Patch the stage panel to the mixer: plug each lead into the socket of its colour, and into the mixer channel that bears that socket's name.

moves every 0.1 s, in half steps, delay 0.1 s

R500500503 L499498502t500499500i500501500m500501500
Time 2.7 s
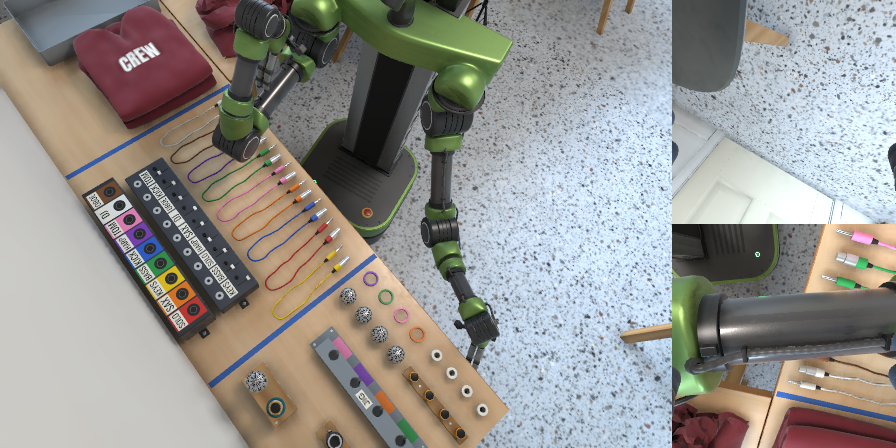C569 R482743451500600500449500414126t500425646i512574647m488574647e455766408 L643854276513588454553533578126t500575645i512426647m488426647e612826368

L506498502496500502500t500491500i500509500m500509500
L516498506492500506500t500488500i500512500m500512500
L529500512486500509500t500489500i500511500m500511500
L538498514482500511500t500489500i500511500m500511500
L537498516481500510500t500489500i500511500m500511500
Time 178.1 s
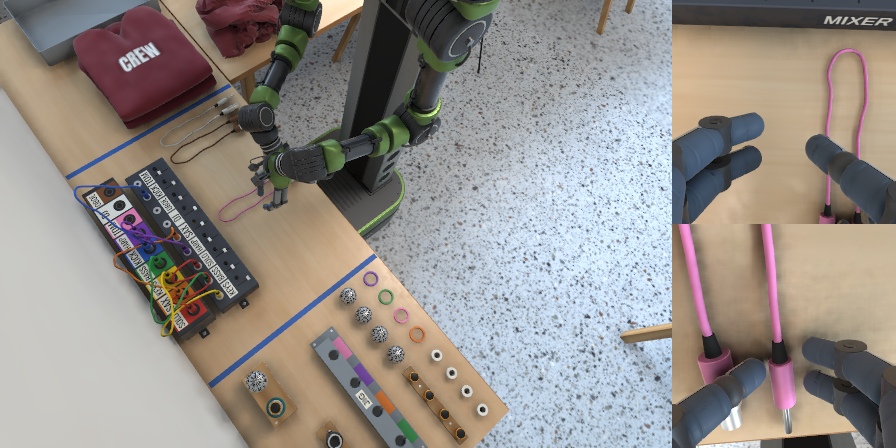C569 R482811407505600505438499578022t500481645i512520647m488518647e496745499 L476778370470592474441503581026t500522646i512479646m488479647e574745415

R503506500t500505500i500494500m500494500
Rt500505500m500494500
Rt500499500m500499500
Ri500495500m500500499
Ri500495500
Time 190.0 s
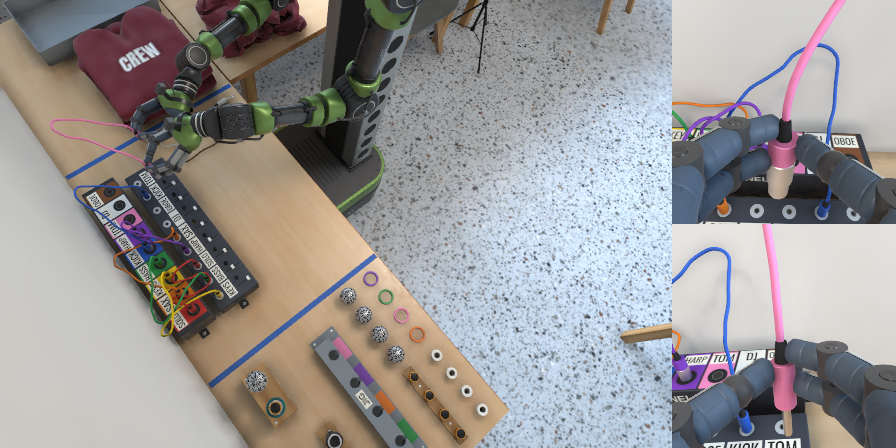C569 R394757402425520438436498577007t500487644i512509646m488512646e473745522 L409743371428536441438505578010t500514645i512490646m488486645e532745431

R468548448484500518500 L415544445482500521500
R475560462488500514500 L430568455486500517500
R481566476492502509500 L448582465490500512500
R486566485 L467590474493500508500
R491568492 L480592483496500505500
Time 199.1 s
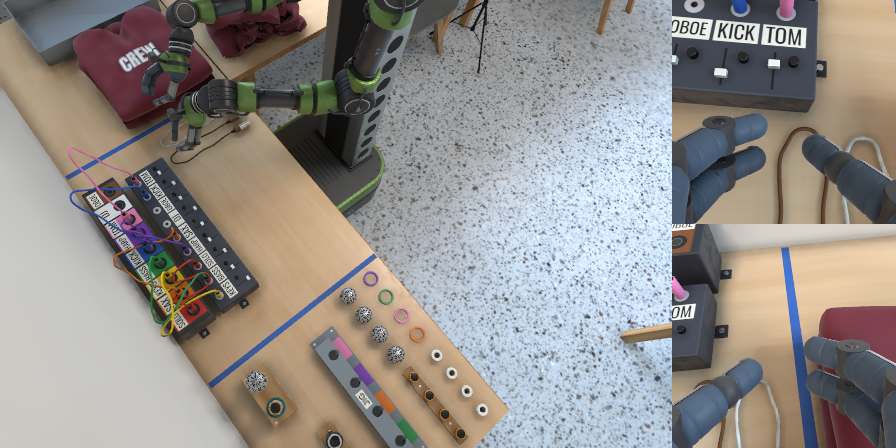C569 R392774446440567456439498579026t500478645i512521647m488521647e487744532 L412787417456582463437501577021t500520645i512481646m488482646e534745435

R496486605529504467500 L533536611529500467500
R500486601528504468500 L535536612529500467500
R503486598526504470500 L535534612530500468500
R503486582522502474500 L535530612530500468500
R505488565518502479500 L535528612530498468500
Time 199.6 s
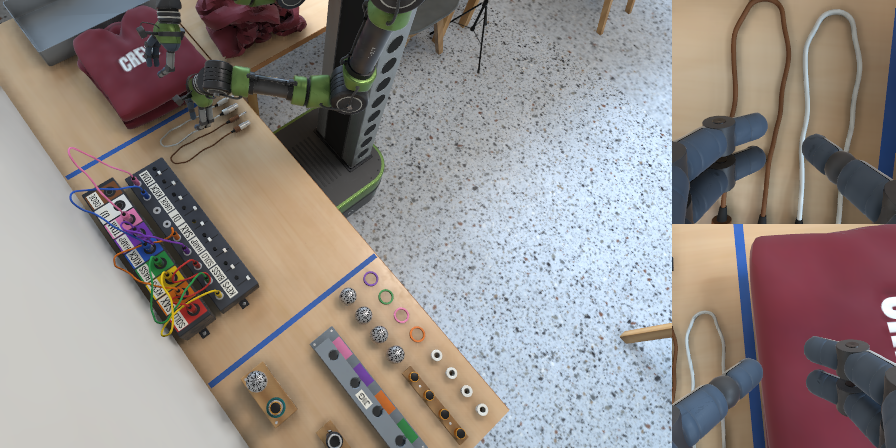C569 R393772469458587472441497580026t500478645i512521647m488521647e485745527 L420795441479596481437501577021t500520645i512481646m488482646e530745437

R503490539512500486500 L535524610528498468500
L534520604526500470500
L532514588522500474500
R503498500 L525508569519500482500
L516504546512500489500
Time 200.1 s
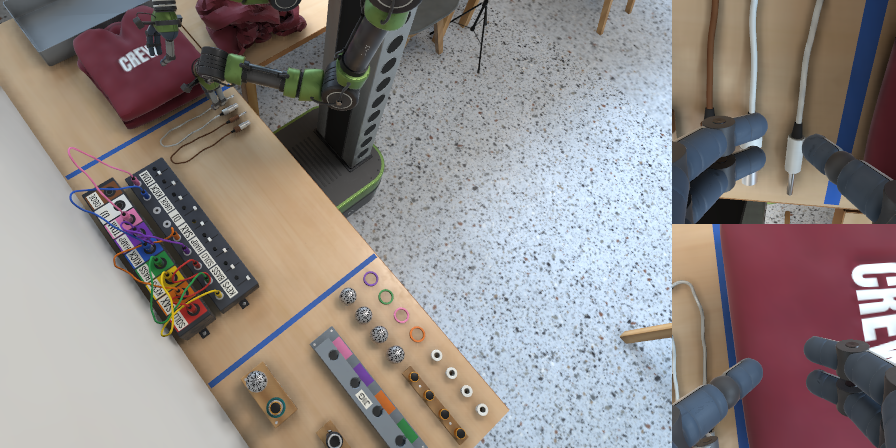C569 R393771476465591478441497580026t500478645i512521647m488521647e482745525 L429800464502600499437502577021t500520645i512481646m488482646e525744439

hold
hold
L502498501501500498500
hold
hold
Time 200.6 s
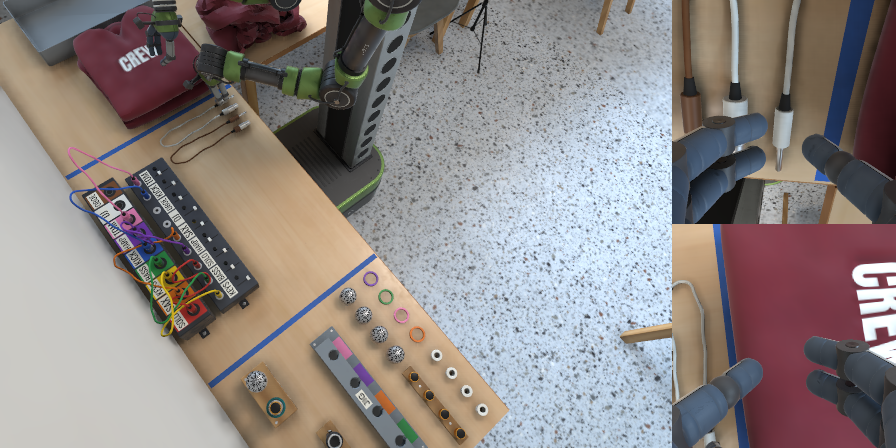C569 R394771476465591478441497580026t500478645i512521647m488521647e482745525 L430801468506600503437502577021t500520645i512481646m488482646e524744440

L503500500
hold
hold
R501500498 L504500498
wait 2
R503498500
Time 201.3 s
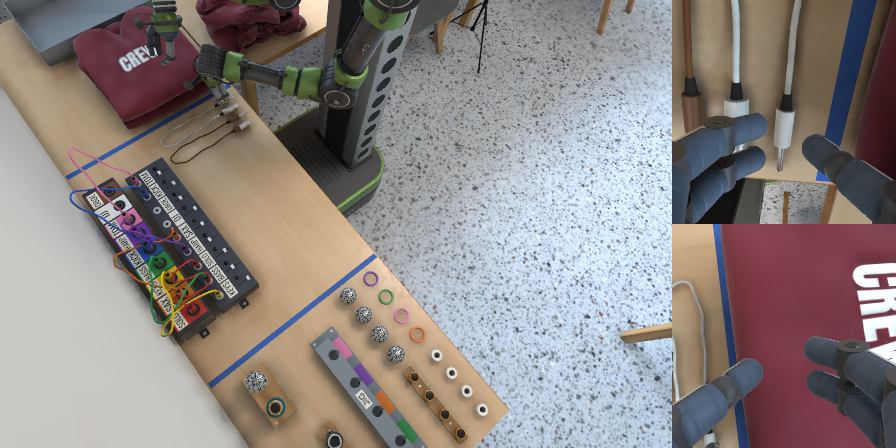C569 R393771476465591478441497580026t500478645i512521647m488521647e482745525 L430801468506600503437502577021t500520645i512481646m488482646e524744440

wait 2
L503516500
L503532500502500501500
L503544500
L503546500
L503540500
L502530501t500496500i500504500m500504500
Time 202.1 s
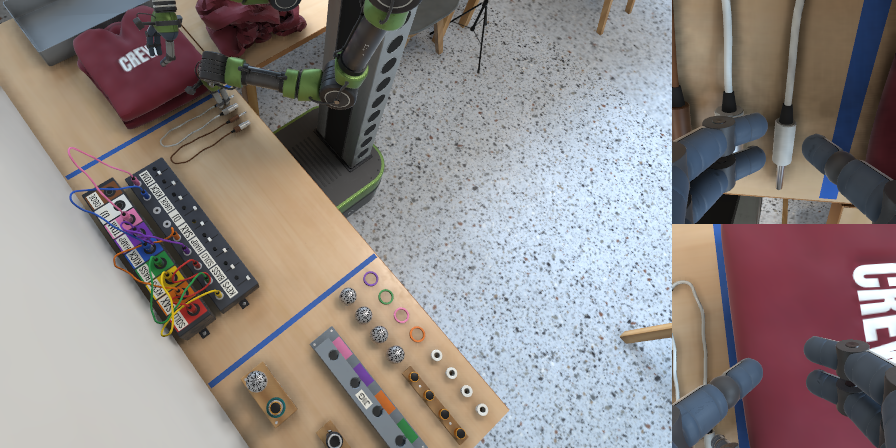C569 R393771476465591478441497580026t500478645i512521647m488521647e482745525 L431807468506600504437501577021t500520645i512481646m488482646e524744439

L502518501t500495500m500505500
L502510501t500495500i500505500
Lt500495500i500504500m500505500
Lt500495500i500504500m500505500
Lt500499500i500504500m500499500
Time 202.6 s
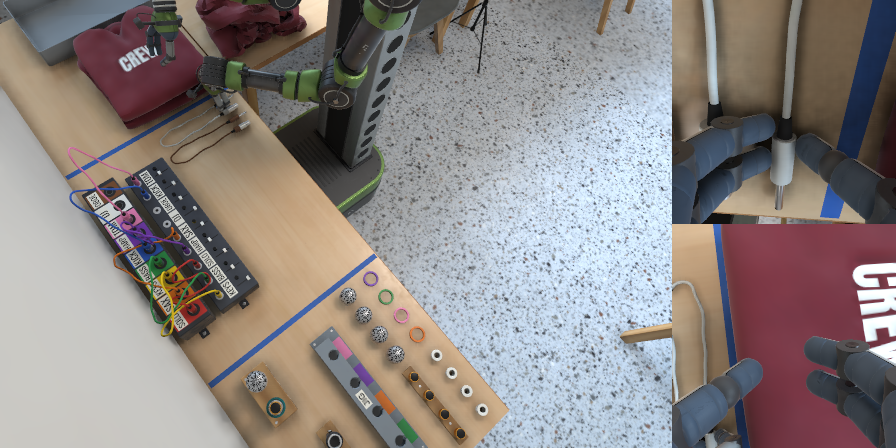C569 R394771476465591478441497580026t500478645i512521647m488521647e482745525 L430811468505600504437501577012t500515645i512486646m488486647e523743440

Lt500501500i500504501m500499500
Lt500495498i500502499m500505498
Lt500487495i500507497m500512496
Lt500479490i500512494m500517493
Lt500479490i500514494m500517493
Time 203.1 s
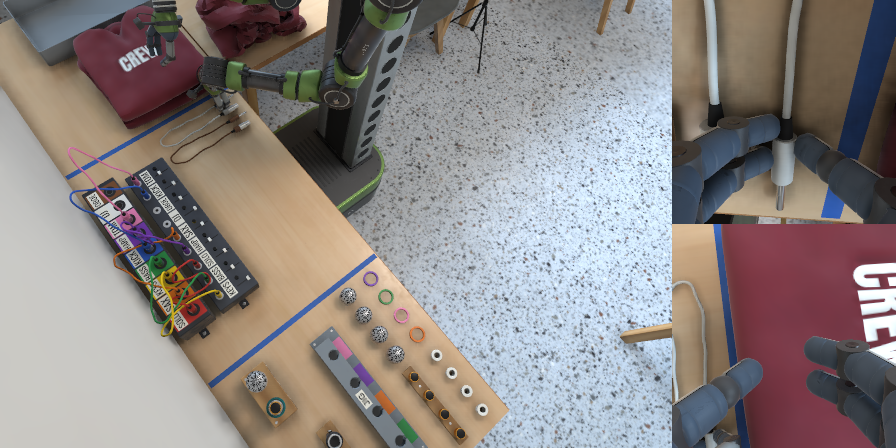C569 R394771476465591478441497580026t500478645i512521647m488521647e482745525 L430811468505600504437500577008t500514645i512489646m488487647e523743440

hold
R503498500 L504502498t500481491i500514494
L504484498
R504498498501500498500 L505464497
R521490491505500494500 L509442484497500503500
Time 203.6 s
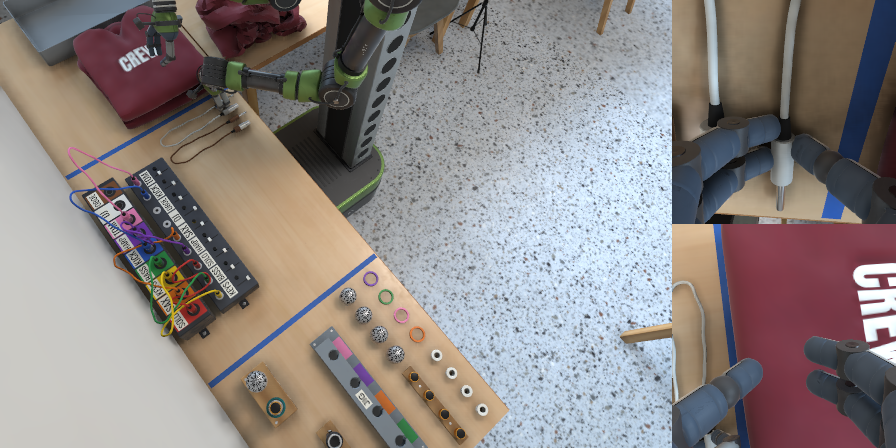C569 R393771476465591478441497580026t500478645i512521647m488521647e482745525 L431811468506600504437501577007t500512644i512489646m488487647e523743440

R543484481509500489500 L516434466495500506500
R569484470516500482500 L527440439491500511500
R591490460521498476500 L537452415487500515500
R600506455524498473500 L543462402484500518500m500518492
R604526453525498471500 L545464396484500518500
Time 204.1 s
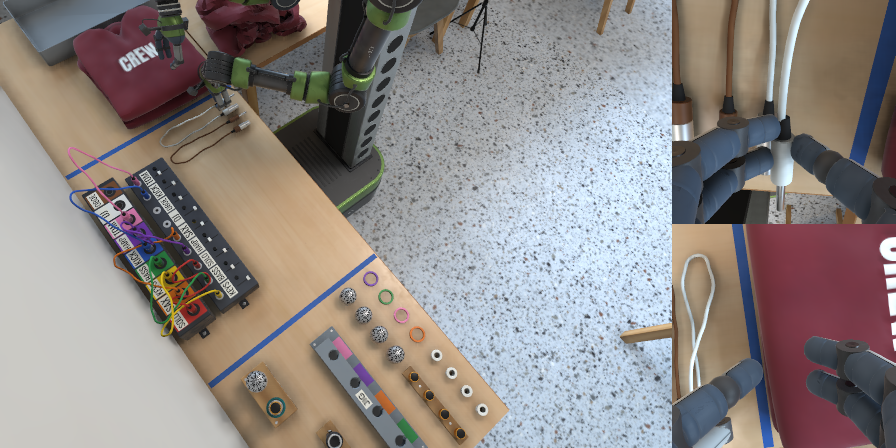C569 R403769471475596486440496580026t500478645i512521647m488521647e481745526 L434799458500600499437500577007t500512644i512489646m488487647e531745438

R600550457524498473500 L544462395483500517500
R594568462522498474500 L542462396483500517500
R584582467518498476500 L541462404483500517500
R574590469517498478500 L539466412484500515500
R566594473514500481500 L532470430487500512500
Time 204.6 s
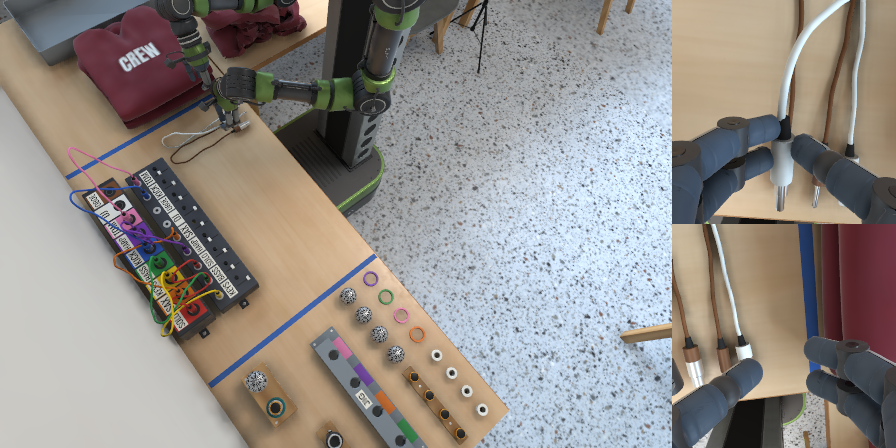C569 R424780462495600503438495578026t500478645i512521647m488521647e480745528 L442791435486598488437500577007t500512644i512489646m488487647e546745437

R558590476512500484500 L523478446489500509500
R545576481509500487500 L512486468
R535558488505498491500
R519534493504500495500 L503496497
R510514498501500498500
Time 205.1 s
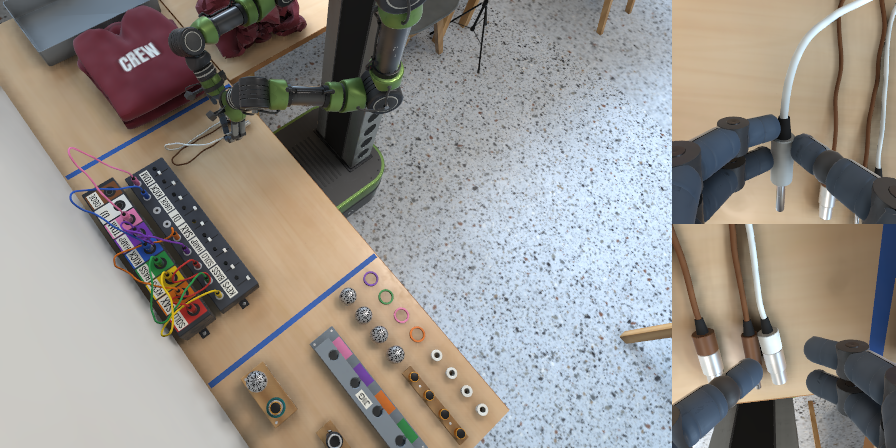C569 R436798456507599512437495578026t500478645i512521647m488521647e478745528 L446787424479596482437501577007t500512644i512489646m488487647e552745439

hold
hold
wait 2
R500500503
L499498502
hold
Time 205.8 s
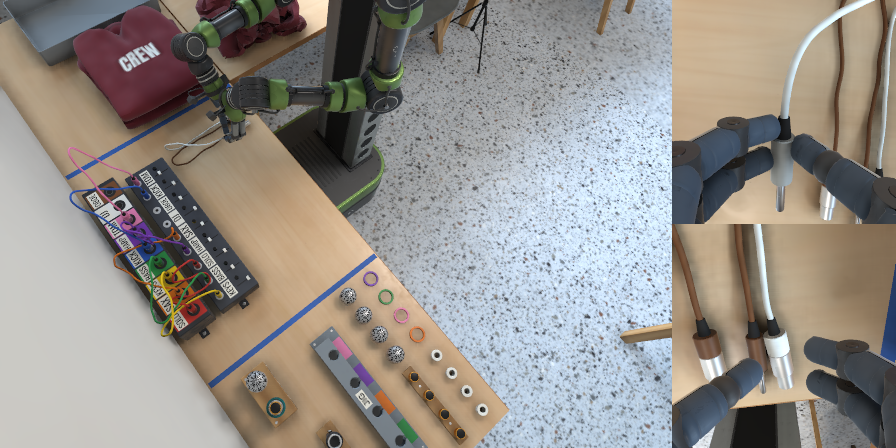C569 R437800456508599512437495577026t500478645i512521647m488521647e478745528 L446786424479596482437501577007t500512644i512489646m488487647e552745439

hold
hold
R499512504500492500500
R498528509498486499500
R498538509498484499500
R499538507500488500500
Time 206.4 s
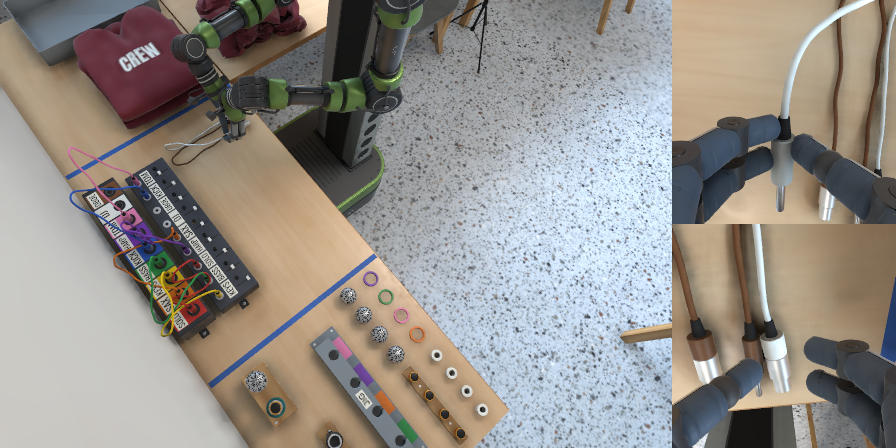C569 R437802457508599512434496575026t500478645i512521647m488521647e477745528 L445786424479596482437501577007t500512644i512489646m488487647e552745439

R502532501
R503528500
R505522497
R507520495
R509516492
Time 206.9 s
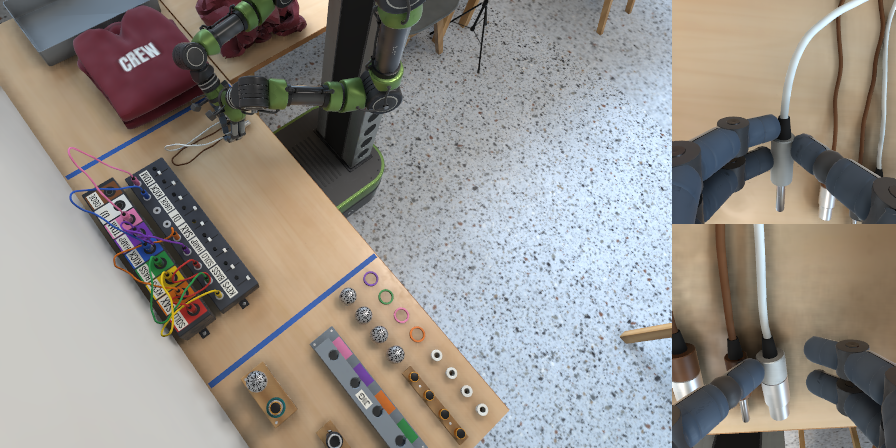C569 R437809457507599513430496572025t500479645i512521647m488521647e477745527 L445786424479596482437501577007t500512644i512489646m488487647e552745439

R511512491t500503501i500496500m500496500
R510504495t500504500i500495500m500495500
R507502498t500504500
Rt500504500i500495500m500495500
Rt500499500i500495500m500499500
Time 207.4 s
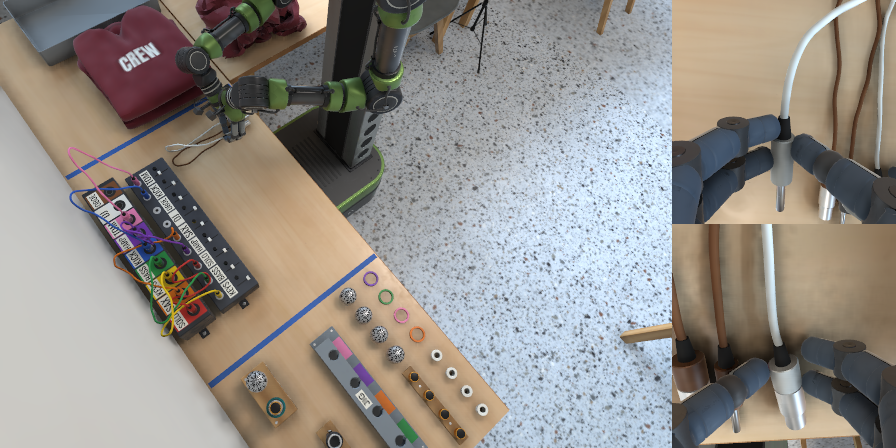C569 R438811455507599513430496572019t500483645i512519647m488518647e476745527 L445786424479596482437501577007t500512644i512489646m488487647e551745439

R502502501498500499500i500495500
Ri500495500m500500499
Ri500495500
R504502501i500494500
Ri500494500
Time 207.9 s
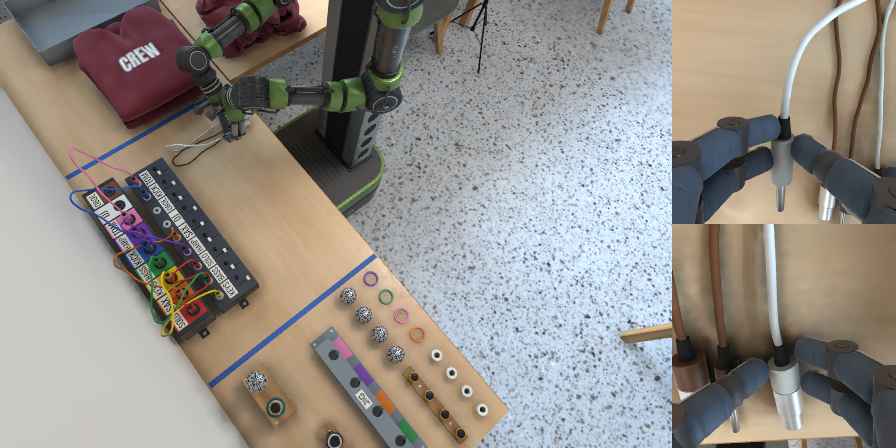C569 R438811455507599512430496572018t500482645i512515647m488517646e477745527 L445786424479596482437501577007t500512644i512489646m488487647e551745439

hold
Ri500494499
Ri500494499
Ri500499499m500501500
R502500501t500507498i500494498m500495499
